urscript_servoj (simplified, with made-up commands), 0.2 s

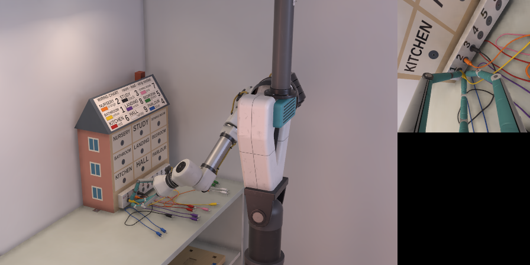R joints 62 53 -120 102 -21 -54 -58, 618 -253 36, 82 -3 -57, -57 2 -82, 11, tips 0 -12 198, 10 6 199, -10 7 199. Torso joints 522. Base. Camera -472 1439 1011, 41 -85 -33, -90 -43 -1
servoj([1.0743, 0.9312, -2.0862, 1.7845, -0.3612, -0.9445, -1.0194])
rq_move(239)
set_thumb([0.000, -0.012, 0.198])
set_index([0.010, 0.006, 0.199])
set_middle([-0.010, 0.007, 0.199])
set_torso([0.522])
set_base([0.000, 0.000, 0.0000])

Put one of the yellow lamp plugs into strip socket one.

servoj([1.0432, 0.9252, -2.0778, 1.7730, -0.4197, -0.9778, -0.9798])
rq_move(236)
set_thumb([0.000, -0.012, 0.197])
set_index([0.010, 0.007, 0.199])
set_middle([-0.011, 0.008, 0.199])
set_base([0.000, 0.000, -0.0001])
